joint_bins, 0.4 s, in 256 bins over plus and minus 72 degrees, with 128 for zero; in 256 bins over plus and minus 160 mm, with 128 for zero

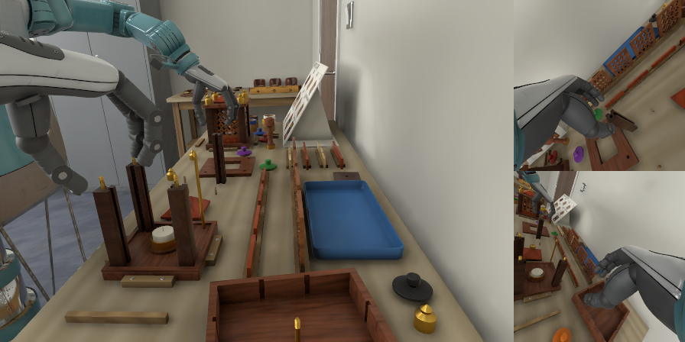R joints 62 78 -63 124 94 -37 2, 423 -206 1058, 2 36 -93, 74 62 26, 47, tips 15 16 124, 24 78 126, 6 78 126. L joints 110 84 -122 132 47 -54 62, 412 335 988, 0 -1 -100, -100 2 0, 50, tips 16 -14 124, 24 -79 125, 6 -80 125. Torso joints 356. Base. Camera 590 -494 1153, -9 94 -34, 100 8 -5

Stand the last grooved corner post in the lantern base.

128 128 128 128 128 128 128 126 128 128 128 128 128 128 128 128 128 124 125 127 126 121 128 136 102 128 121 128 128 134 128 129 134 128 128 128 128 128
